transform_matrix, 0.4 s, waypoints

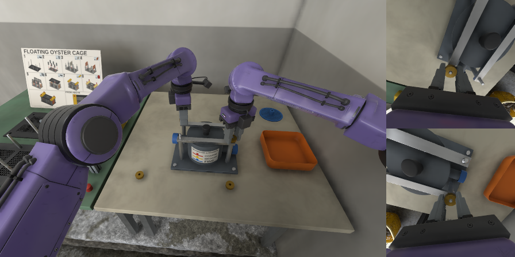R 539 -125 145, 0 0 -100, 42 -91 0, 27. L 635 43 145, 0 0 -100, -99 -14 0, 27. Base. Camera 133 1 555, 74 1 -68, 1 -100 0
right matrix: 0.908 0.418 0.001 0.539 0.418 -0.908 0.004 -0.125 0.002 -0.003 -1.000 0.145; gripper: 0.027
left matrix: 0.135 -0.991 -0.002 0.635 -0.991 -0.135 -0.002 0.043 0.001 0.002 -1.000 0.145; gripper: 0.027
base: 0.000 0.000 0.000

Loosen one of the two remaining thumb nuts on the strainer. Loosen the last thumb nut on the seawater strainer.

right matrix: 1.000 -0.003 0.002 0.539 -0.003 -1.000 0.004 -0.125 0.002 -0.004 -1.000 0.144; gripper: 0.043
left matrix: -0.305 -0.952 -0.002 0.636 -0.952 0.305 -0.001 0.043 0.001 0.001 -1.000 0.144; gripper: 0.041
